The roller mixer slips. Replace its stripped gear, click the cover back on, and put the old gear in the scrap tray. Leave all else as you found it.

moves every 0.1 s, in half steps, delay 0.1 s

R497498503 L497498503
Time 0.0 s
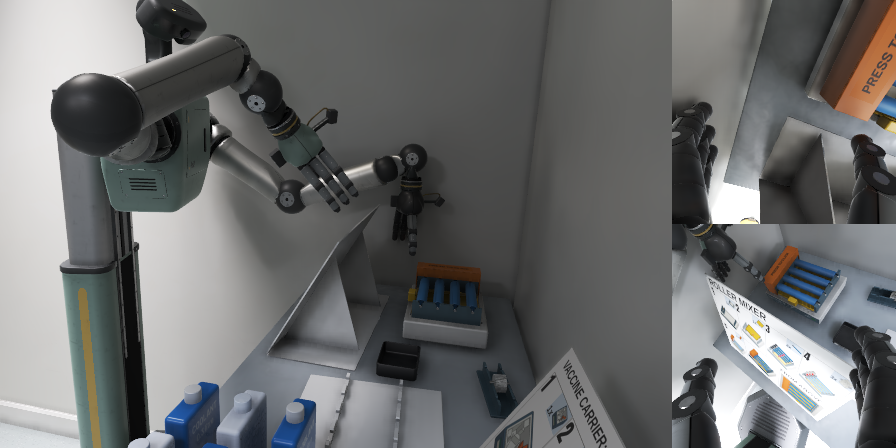C513 R495533488552574542542521411126t500425645i523574647m500574647r477574647e424501397 L549585565499600500504500400126t500576645i523426647m500426647r477426647e467557583

Ri500503499r500503499
Ri500511495r500511495
Ri500520489r500520489 L498498501
Ri500519489r500519489
Ri500516489r500516489
Ri500511491r500511491
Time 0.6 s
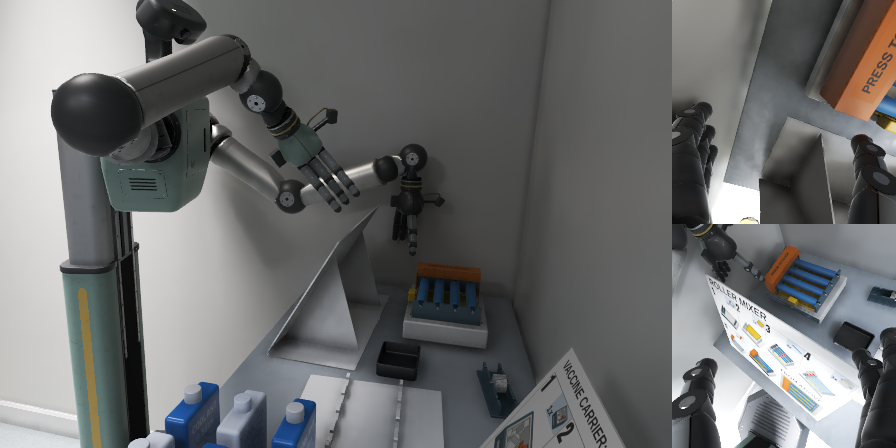C513 R495533489552574542542521411126t500425645i523593636m500574647r477593636e424501397 L549585565499600500504500400126t500576645i523426647m500426647r477426647e467557583

Ri500507494r500507494
hold
hold
R515502500503504501500t500504500m500496500 L504494494499502498500t500496500i500504500m500504500r500504500
R540506500508512506500t500507500m500493500 L517490482499506496500t500492500i500508500m500508500r500508500
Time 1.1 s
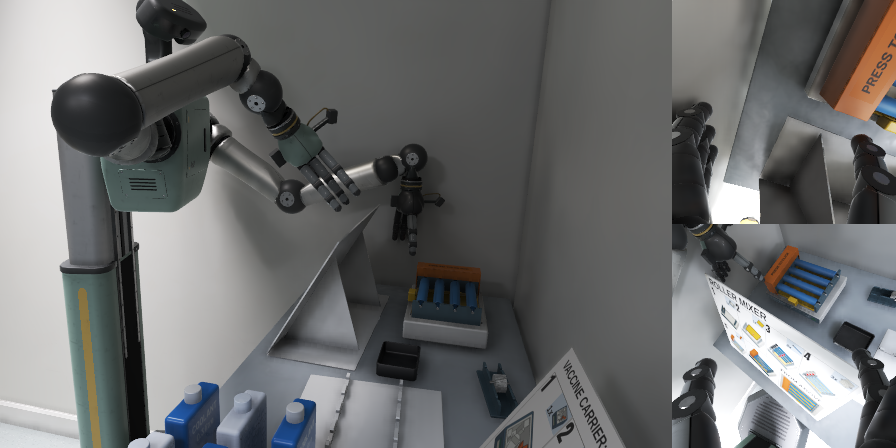C513 R495533489552574542541521411126t500425645i523602629m500573647r477602629e424501397 L550585565499600500504500400126t500576645i523426647m500426647r477426647e467557583

R565512498516524512500t500510500m500491500 L529488472496510493500t500490500i500510500m500510500r500510500
R585518496524534515500t500510500m500490500 L532488469496512493500t500490500i500510500m500510500r500510500
R588522493529542518500t500509500m500490500 L530486469495514491500t500491500i500510500m500510500r500510500
R579522491530546522500t500508499m500490499 L526486471496514489500t500493500i500510500m500510500r500510500
R567520493533550523500t500506499m500489499 L522488472496516489500t500494500i500504500m500504500r500504500
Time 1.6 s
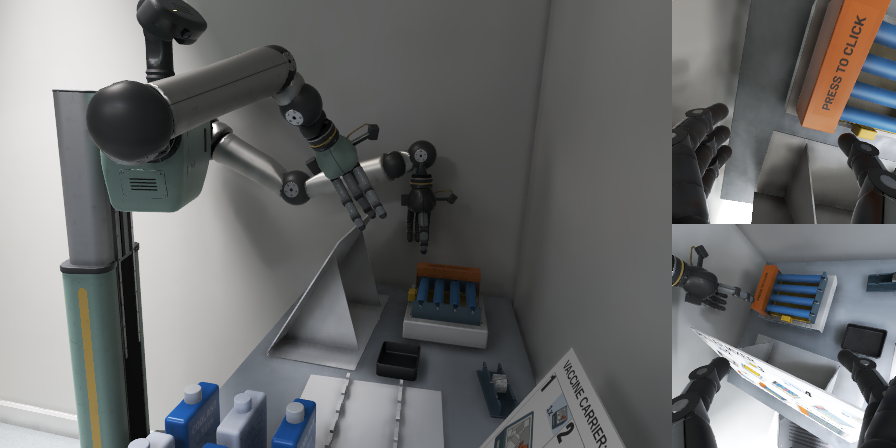C513 R516538486554573541511543410103t500438646i523602629m500558647r477602629e432503400 L558582556506600497493497400102t500562646i523442647m500442647r477442647e470550579

R555518495532548521500t500506500m500489500 L519488473496514489500t500494500i500504500m500504500r500504500
R546520494530548522500t500507500m500489498 L515490474496514489500t500495500i500499500m500499500r500499500
R542520493531550524500t500508500m500489494e525502513 L512490473498514488500t500490501i500508500m500508500r500508500
R539518496531550524500t500509500m500489489 L508492472498514488500t500502499i500501500m500501500r500501500
R534518495531550524500t500509499m500490487 L506494473498514488500t500501499i500502500m500502500r500502500
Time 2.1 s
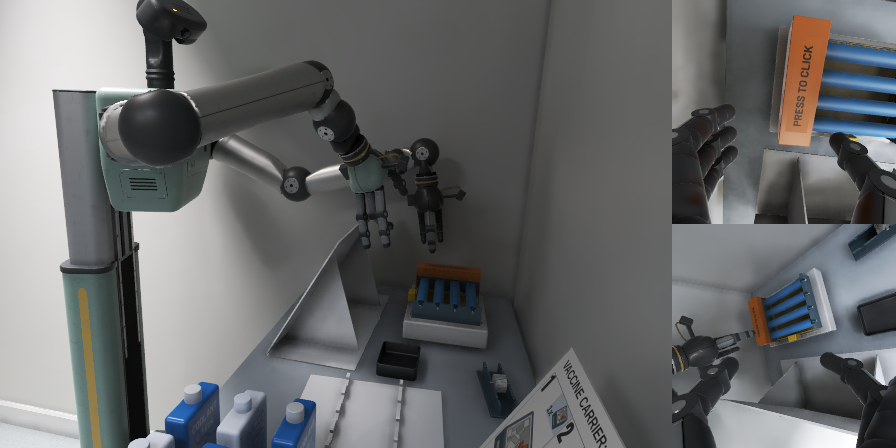C513 R531544484555574538461564434075t500448645i523602629m500540642r477602629e440505404 L564579548515599493479496402087t500553646i523449647m500449647r477449647e471547576

R528518497528550522500t500509495m500490490 L502498474500514487500t500500499i500501500m500501500r500501500
R527516498528550522500t500509492m500490495 L498498475501514489500t500479499i500512500m500512500r500512500
R523516499528550522500t500509489m500490498 L495502477501514489500t500499500i500501500m500501500r500501500
R521518500526552523500t500509487m500494499 L495504477501516489500t500502500i500497500m500497500r500497500
R519518500526552521500t500509491m500496500 L491514480501514491500
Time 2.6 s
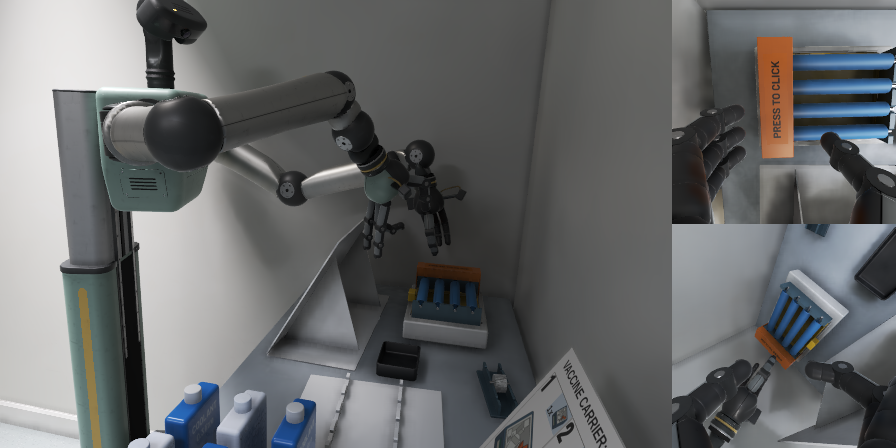C513 R539550482556576533425563480044t500462636i523602629m500524631r477602629e447506407 L564580540524597491466500406076t500547646i523453647m500453647r477453647e468550574

R517518501526552521500t500508495 L491520486500508494500
R515518501524552522500t500507499e528500521 L491520492501504497500
R514518504523554520500t500506500e528496522
R511518503523554518500
R509518503523556520500t500505499i500499501m500495498r500499501
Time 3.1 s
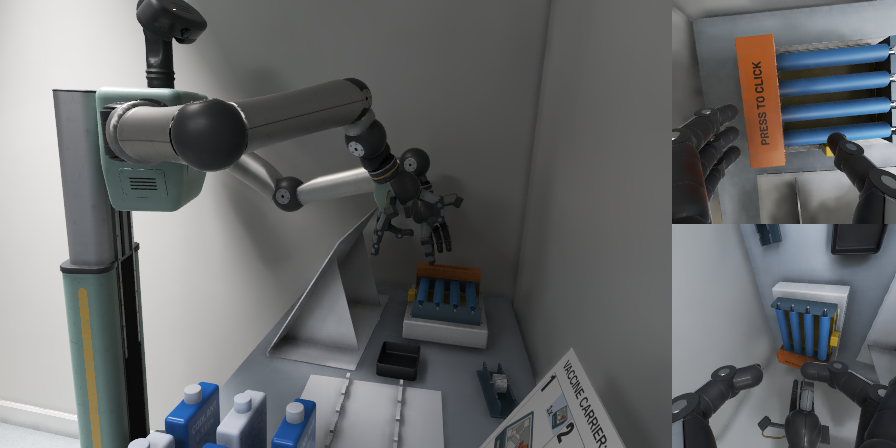C513 R544556482554581524418545534031t500473629i523602629m500522631r477602629e454507412 L563584537527596490460502408085t500552645i523449647m500449647r477449647e466554573

R509516503521556519500t500501500i500501500m500499500r500501500
R510520505520556517500m500498499
R508520506520556517500t500501501m500502501e528490529
R506520506520558517500e529470533
R506520506517558513500e527474531
